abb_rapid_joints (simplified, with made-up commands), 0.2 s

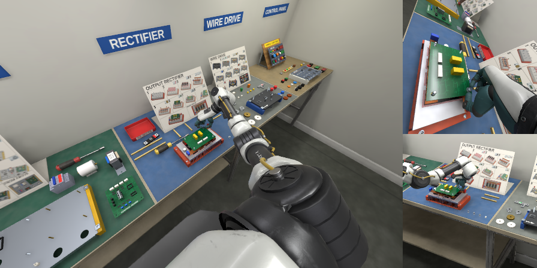R joints 36 38 57 70 -87 -75, 511 -442 79, 4 7 -100, 55 83 8, 7, tips 18 31 106, 18 61 108, 7 44 69, -10 41 62, -21 39 56. Torso joints 447. Base. Head -39 48. Camera 54 -55 698, 52 -42 -75, -63 -77 0
MoveAbsJ [35.5,37.6,56.8,70.1,-86.8,-74.6], v10, fine, tool0;
g_MoveTo 6.8;
Set_thumb [17.9,30.8,105.7];
Set_index [17.9,61.1,108.0];
Set_middle [6.6,44.1,69.3];
Set_ring [-9.8,40.9,62.2];
Set_little [-21.0,39.3,56.2];
Set_torso [447.4];
Set_base [0.0,0.0,0.0];
Set_head [-39.3,48.0];

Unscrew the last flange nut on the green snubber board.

MoveAbsJ [24.2,40.6,72.2,70.0,-74.6,-53.9], v400, fine, tool0;
g_MoveTo 7.4;
Set_thumb [17.9,30.7,105.5];
Set_index [17.7,61.6,108.0];
Set_middle [6.6,44.1,70.3];
Set_ring [-9.9,41.0,63.2];
Set_little [-20.6,39.3,56.0];
